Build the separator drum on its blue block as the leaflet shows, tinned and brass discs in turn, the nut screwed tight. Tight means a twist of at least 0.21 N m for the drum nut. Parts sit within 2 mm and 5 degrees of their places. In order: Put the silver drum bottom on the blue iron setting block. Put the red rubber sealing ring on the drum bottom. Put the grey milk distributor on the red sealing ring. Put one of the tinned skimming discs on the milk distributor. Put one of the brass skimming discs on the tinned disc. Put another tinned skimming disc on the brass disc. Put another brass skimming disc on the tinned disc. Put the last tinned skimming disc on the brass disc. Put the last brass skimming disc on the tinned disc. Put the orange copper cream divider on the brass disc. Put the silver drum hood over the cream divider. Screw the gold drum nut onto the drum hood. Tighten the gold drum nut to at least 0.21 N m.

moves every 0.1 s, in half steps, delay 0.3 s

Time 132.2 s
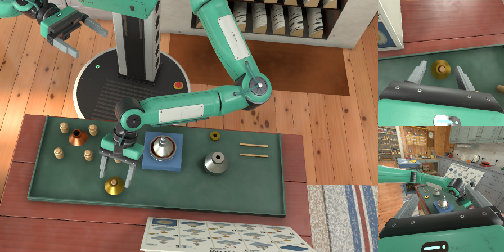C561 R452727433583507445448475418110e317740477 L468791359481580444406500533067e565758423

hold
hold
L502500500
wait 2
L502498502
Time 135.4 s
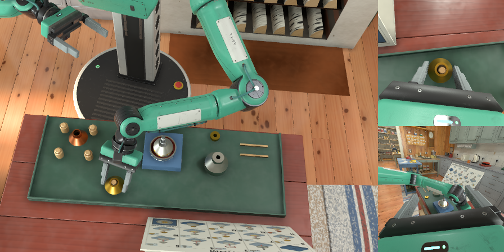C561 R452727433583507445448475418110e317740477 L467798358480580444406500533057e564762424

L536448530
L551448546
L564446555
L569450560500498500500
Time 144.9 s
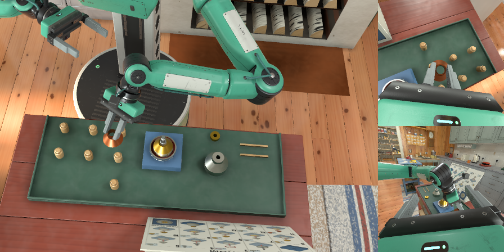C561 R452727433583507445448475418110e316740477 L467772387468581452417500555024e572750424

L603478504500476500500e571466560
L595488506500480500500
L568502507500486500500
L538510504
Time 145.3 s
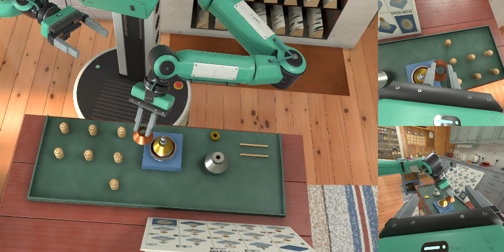C561 R452727433583507445448475418110e316740477 L490765387477581447408500539024e588744435

L514508503
hold
hold
hold
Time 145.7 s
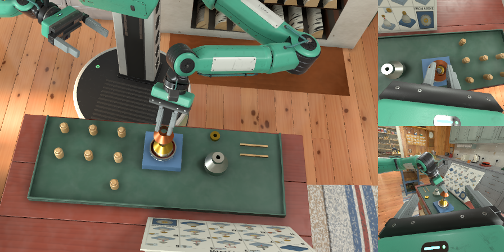C561 R452727433583507445448475418110e316740477 L503766388481581445405500531024e599740446

hold
hold
L498498502
hold
L497498503
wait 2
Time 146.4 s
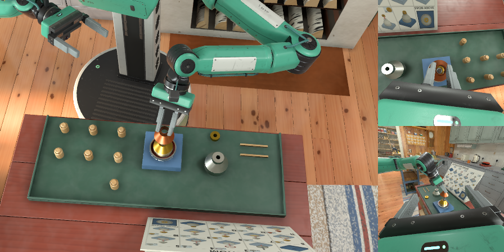C561 R452727433583507445448475418110e317740477 L503766388481581445405500532024e599740446

L498512502
L498528502
L498544502
L500550502
L500548502
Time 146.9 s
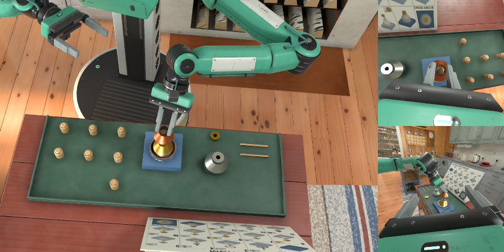C561 R452727433583507445448475418110e316740477 L502767388481582445405500532024e599740446

L502540502
L499528504
L499516504
hold
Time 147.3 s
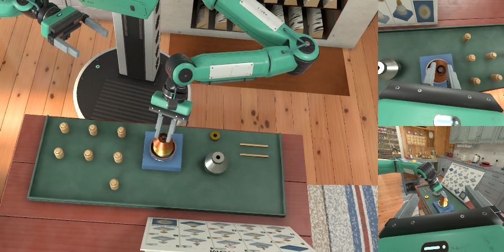C561 R452727433583507445448475418110e316740477 L502777388481582445405500532024e599744448

L500500502500500500512
hold
hold
hold
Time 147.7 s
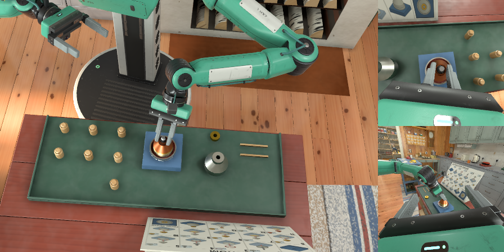C561 R452727433583507445448475418110e316740477 L502781388482581445405500532024e600745449

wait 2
L500484502
L500468502
L502452500
L510448500500496500500
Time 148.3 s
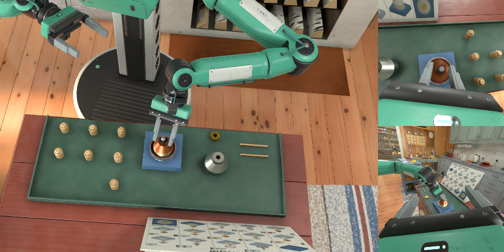C561 R452727433583507445448475418110e316740477 L502782388482582445405500532036e600745449

L532458495500488500500e510476508
L558478488500480500500e521474525
L582500483500472500500
L596518480500466500507
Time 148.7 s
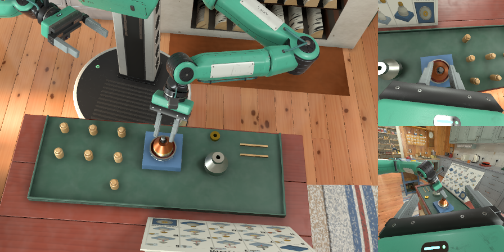C561 R452727433583507445448475418110e316740477 L503773388482581445405500531036e600743448

L601528479500462498500
L600534481500462498514
L596538482500464500500
L589536485500468500500
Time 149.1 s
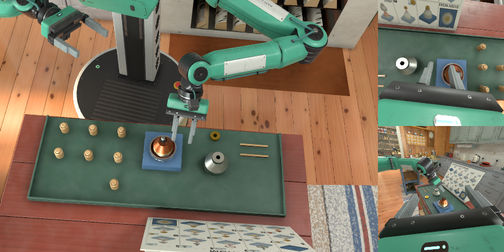C561 R452727433583507445448475418110e316740477 L519772384492582443401499512036e606738456

L566528488500476498500
L542518493500486498500
L519508498
hold
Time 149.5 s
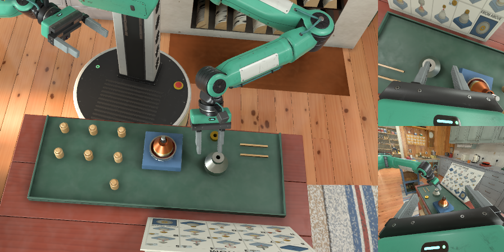C561 R452727433583507445448475418110e316740477 L539780380507582443401500487050e611735465

hold
hold
L498506502
L498514502
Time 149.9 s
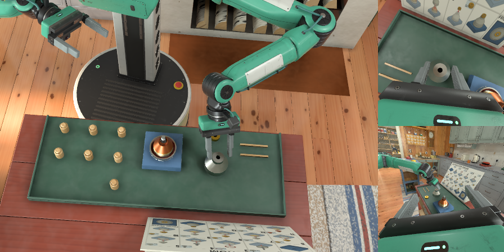C561 R452727433583507445448475418110e316740477 L545783379511582444402500481050e612734467

L500520502
L500520502
L499516504
L497510503
hold
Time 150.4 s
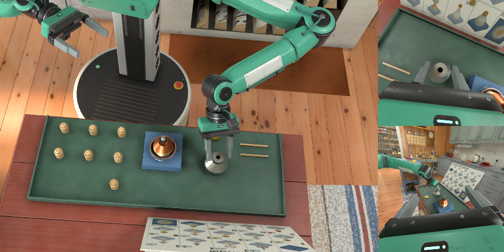C561 R452727433583507445448475418110e316740477 L545786379512582444402500481050e612735467

hold
L500496502500500500460
L500496502500500500460
L500498502500500500462
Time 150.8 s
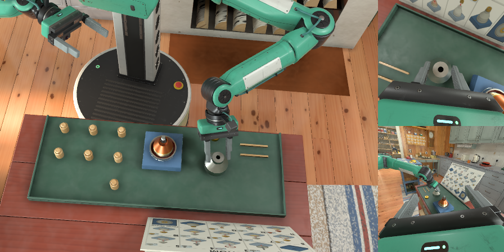C561 R452727433583507445448475418110e316740477 L545789379511582444402500481050e612736467

L500498502
hold
hold
L497482503500502500500
L493464505500506500500
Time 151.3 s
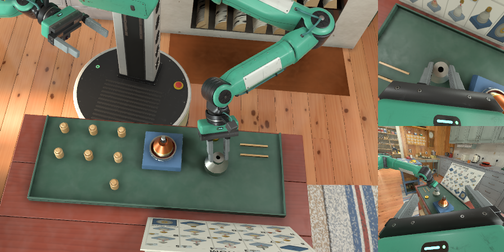C561 R452727433583507445448475418110e316740477 L545789379511582444402500481035e612736467

L478436506500514500500
L459418509500522500500
L440412513500528500500
L425418516500530500500e487500466
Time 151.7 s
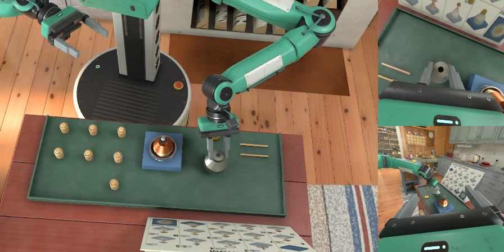C561 R453727433583507445448475418110e316740477 L544784379510582444401500484035e612735467

L416428519500530500500e476502452
L407436523498530500500e468506442
L401446523498530500500
L400456525500530500500
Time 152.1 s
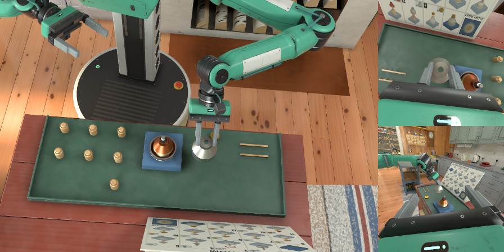C561 R452727433583507445448475418110e316740477 L531767382498582443400500504035e610734464

L409474523500526500500
L426492519500520502500
L454518513500512502500
L478538507
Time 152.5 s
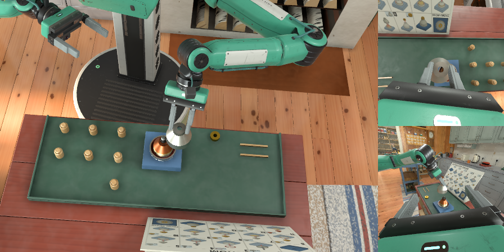C561 R452727433583507445448475418110e317740477 L511757386486582445403501525035e603736451

L493556505
L499562504
L502554502
L502540502
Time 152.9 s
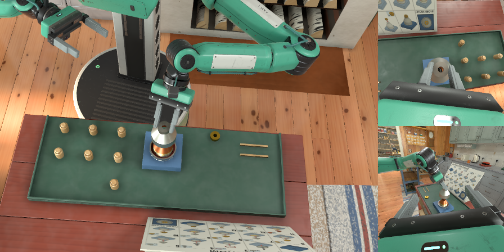C561 R452727433583507445448475418110e317740477 L502762388482582446405500532035e598739445

L500520502
hold
hold
L498506502
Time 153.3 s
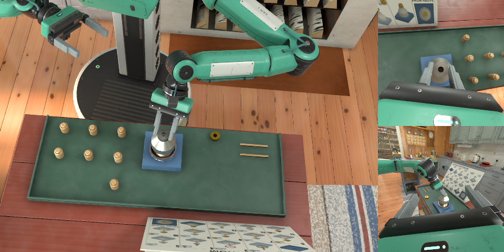C561 R452727433583507445448475418110e316740477 L502773388482582446405500532035e599743447

L498514502
L500520502e498500500
L500520502
L500516502
L499512504
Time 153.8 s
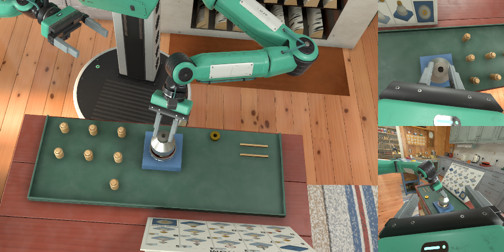C561 R452727433583507445448475418110e316740477 L502775388482582446405500532035e599744447

L499506504
hold
hold
L500498502500500498511
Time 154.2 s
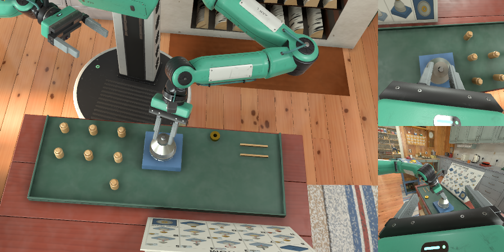C561 R452727433583507445448475418110e316740477 L502779388482582446405500532035e599744448

hold
L500498502500500500500
hold
hold
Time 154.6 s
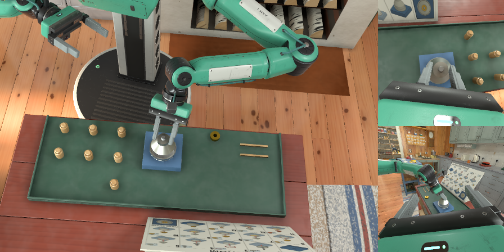C561 R452727433583507445448475418110e316740477 L502780388482582446405501532046e599744448

hold
L502486509502498500500
L509474516504496499500
L525470526513490499500
L542474534519482498500
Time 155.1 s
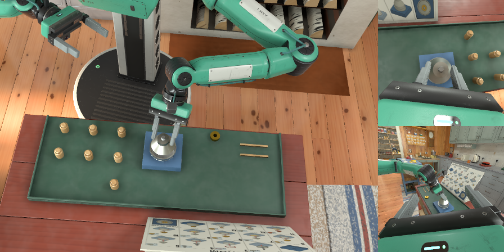C561 R452727433583507445448475418110e316740477 L502780388482582446405500532046e599744448

L558490535523478499500
L566510535527476500500
L569526529529476498500
L568534527527476498500
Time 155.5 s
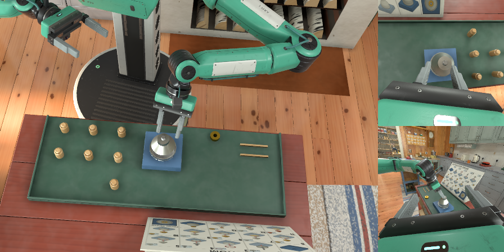C561 R452727433583507445448475418110e316740477 L507774392486586452403498525046e601741450

L564540524527476498500
L562542524527476498497
L561544521527476498500
L559544521527476498500
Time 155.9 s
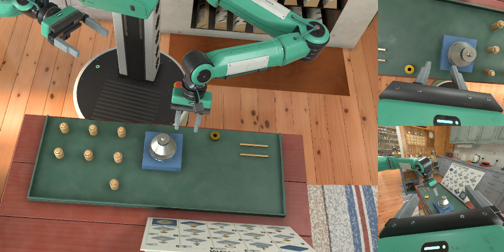C561 R452727433583507445448475418110e316740477 L521779399494594468400496507046e607737458

L557546519527476498500
L553546518525478499500
L542538513518484500500
L531524509510492500500
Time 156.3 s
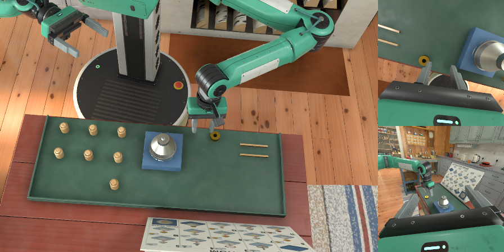C561 R452727433583507445448475418110e316740477 L534789403499599486401497489043e611735465

L513512505
L503502503500498498500
hold
hold
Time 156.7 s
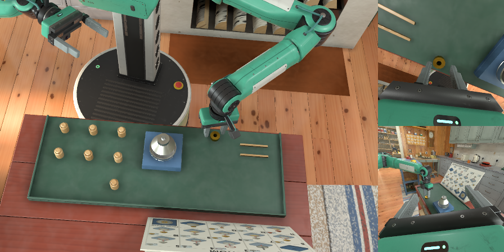C561 R453727433583507445448475418110e316740477 L543797405499600500403499477043e612734468

L498506500
L498512500
L500518500
L500518502
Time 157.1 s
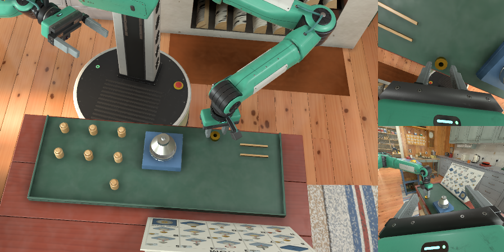C561 R452727433583507445448475418110e316740477 L544798406500600500403500476043e612734468

L500514502
L498508502
hold
hold
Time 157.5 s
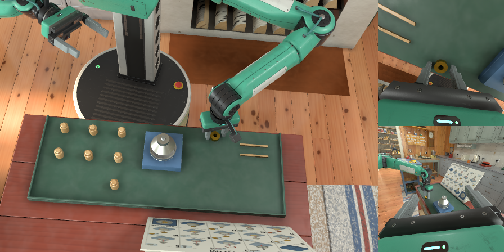C561 R452727433583507445448475418110e316740477 L544801405500600500403500476043e612735468

L500498502500500500460
L500498502500500500460
L500498502500500500460
hold
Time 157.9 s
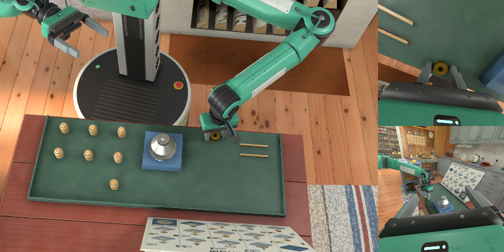C561 R452727433583507445448475418110e316740477 L544803405500600500403500476043e612736468

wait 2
L498482502498498500500
L492462500498494500500
L480440496500482500500
L465428492500468500500
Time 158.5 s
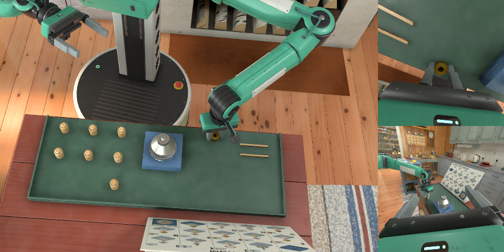C561 R452727433583507445448475418110e316740477 L544803405500600500403500476030e612736468

L451426489500462500500e477510454
L442432485500462500500e470512442
L434440482500462500500e462514432
L428446482500462500500e453520426
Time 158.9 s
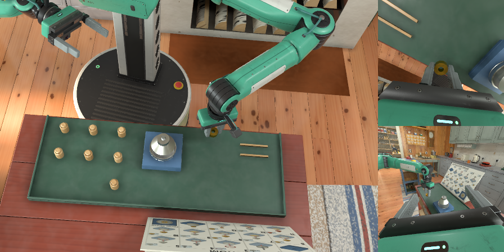C561 R453727433583507445448475418110e316740477 L540792404500600500407500464030e611736465

L424452481500462500500e443522422
L425456479500462500500e439516423
L421462479500462500500e437508425
L418468480500462500500e434488426
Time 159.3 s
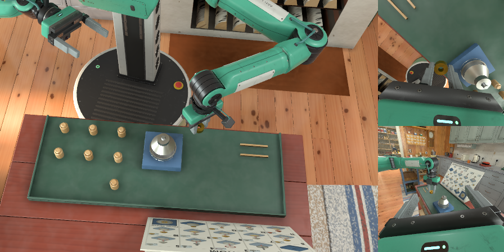C561 R452727433583507445448475418110e317740477 L527780400500600500420500440030e603738452

L416478480500462500500e439480433
L422488481500464500500e441478442
L444502486500476500500e456486460
L469510493498490500500
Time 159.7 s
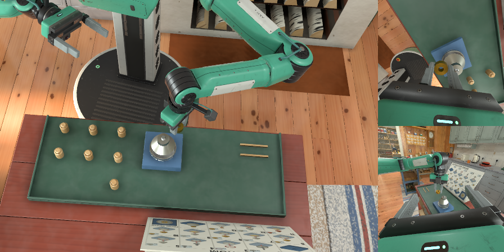C561 R452727433583507445448475418110e317740477 L511772395500600500440500420030e591739437

L488510499
hold
L500498502
hold
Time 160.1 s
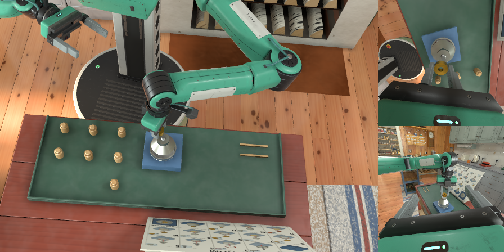C561 R452727433583507445448475418110e317740477 L498772392501600500455501411030e582736428

L502498500
L508500500498500502500
L517500498495500503500
L523504499493500503500
L521508498494500501500
